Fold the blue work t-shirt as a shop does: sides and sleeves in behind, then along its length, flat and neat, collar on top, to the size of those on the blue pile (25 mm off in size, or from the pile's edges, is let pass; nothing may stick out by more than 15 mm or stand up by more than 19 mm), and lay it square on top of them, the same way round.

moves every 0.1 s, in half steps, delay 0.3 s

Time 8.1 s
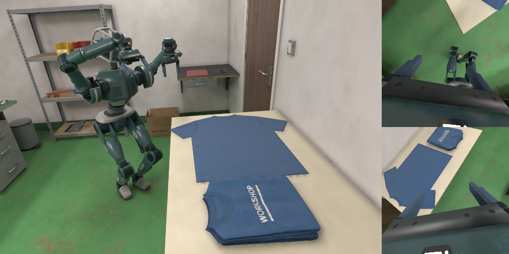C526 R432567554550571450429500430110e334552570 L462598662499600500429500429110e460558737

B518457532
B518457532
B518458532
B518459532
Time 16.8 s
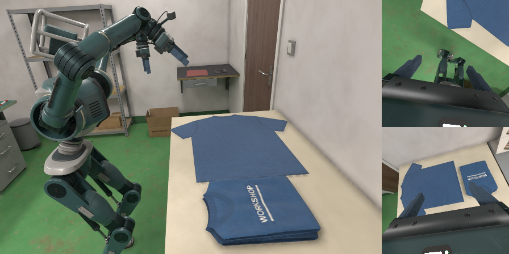C526 R493542481571571502503500400110e417527418 L436574589506599490533489406110e369540630

L505532539480464500500e478550521
L507538535480464502500e482554521
L508542532479466504500e489558521
L512548523478468506500e496560520
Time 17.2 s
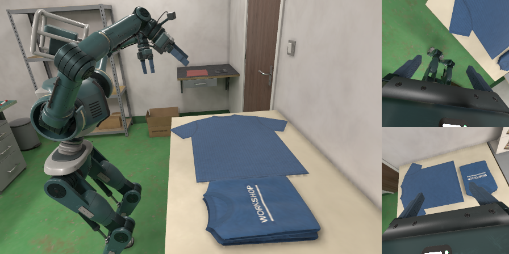C526 R493542481571571502503500400110e417527418 L436579599511598481556478420110e363549634

L518552514477470508500e506562518
L520554504476472509500e513562514
L523556497477474512500e519560512
L528556486479476513500e528556510
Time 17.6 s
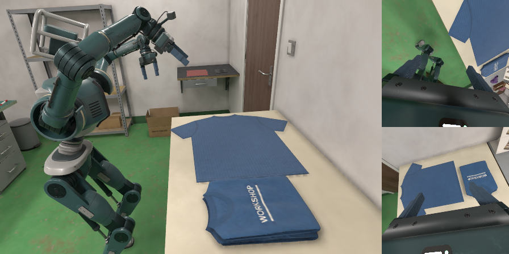C526 R493542481571571502503500400110e417527418 L438587606515594469574468441110e360561639

L533556475481480514500e535552509
L535552465485484515500e544550504
L535550458488486517500e552546500
Re498498499 L535548454490488518500e555534498
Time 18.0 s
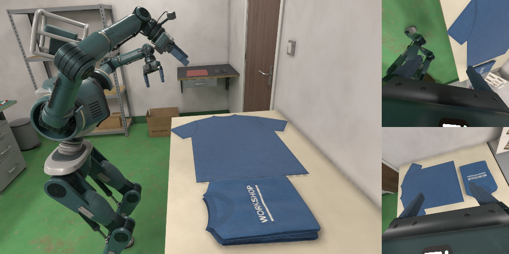C526 R493542481571571502503500400110e417527418 L443599606515589456586467462110e364573641

L535544448495490517500e558522497
L537538444499492517500e564516493
Re500498500 L534538441502494516500e566508489
L529532447506494516500e561496489
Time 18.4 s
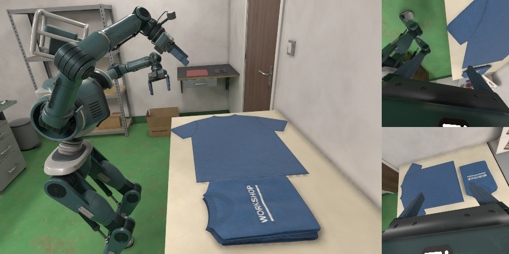C526 R493542481571571502503500400110e417527418 L450610598510585449593474475110e374583642

L528528451512494514500e560488487
Re499500502 L525524456514494513500e557482483
Re498498499 L523524462515492511500e554476482
L522520470518492508500e548470479
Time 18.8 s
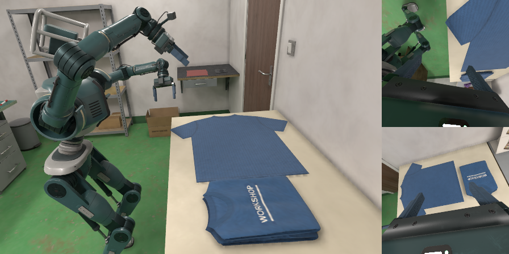C526 R493542481571571502503500400110e417527418 L457618586502586450597486480110e387584639

L521516476521492507500e544466479
L518512484522492505500e540460478
L517510492523490503500e533460479
L516508498523490501500e528460479
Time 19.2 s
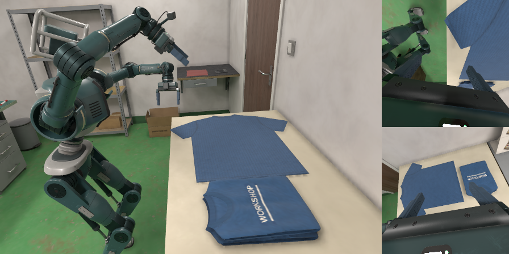C526 R493542481571571502503500400110e417527419 L462623578497591459599496484110e399579636

L515506504523490501500e524460480
L516504509522490499500e519460480
L514500513520490498500e514462482
L513498514519490497500e512464483
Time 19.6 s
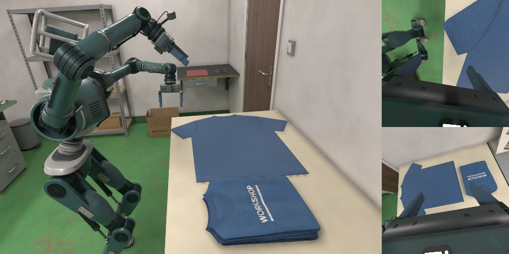C526 R493542481571571502503500400110e417527419 L466625576496597476600502491110e407569630

L511496515516492498500e509468484
L509496515514492497500e508474486
L507496514512492497500e505478489
L506496511510494498500e504480491
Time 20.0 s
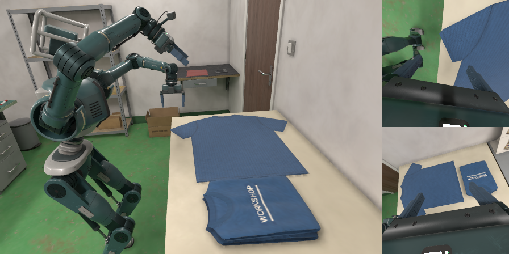C526 R493542481571571502503500400110e417527419 L469626578498599489600502497110e410563627

L505498509507496499500e503486493
L504498506504498500500
hold
hold
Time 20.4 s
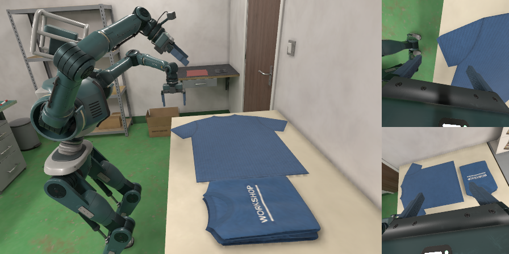C526 R493542481571571502503500400110e417527419 L470625581500600498600500503110e411558625

R501502498500502500497 L500500500
R505518489505514504500
R508536477509526508495
R512546472511534511500
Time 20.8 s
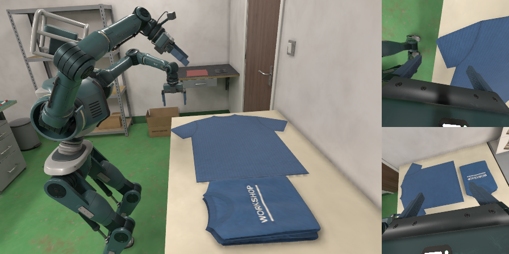C526 R493542481571571502503500400110e417527419 L471624581500600500600500504110e411557624

R513546471511536511497
R512548472511536511500
R510546472511534511496
R510546472510534513500
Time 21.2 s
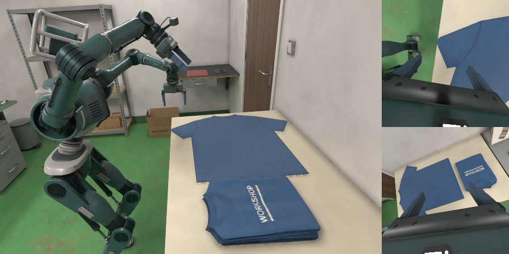C526 R495548477567574495488505401104e418528419 L471624581500600500600500504110e411557624

R509546473511534511497
R509546473511534511500
R509546473511534511497
R509546473511534511500
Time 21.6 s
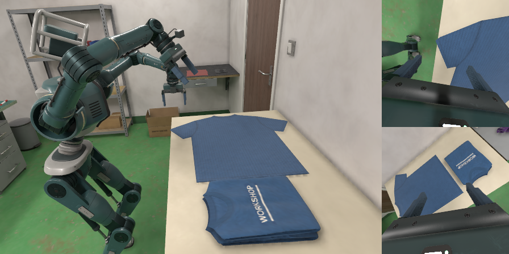C526 R497558471558580485462510408097e421530420 L471624581500600500600500504110e411557624

R509546473511536511497
R508546475511536511500
R508546475511534511497
R508546475511534511500
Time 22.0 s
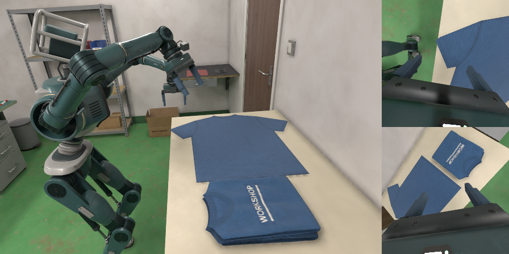C526 R499568465546586478440512421091e425533421 L471625581500600500600500504110e411557624

R508546475511534511496
R510544476511534511500
R510544476511534511497
R508546475511534511500
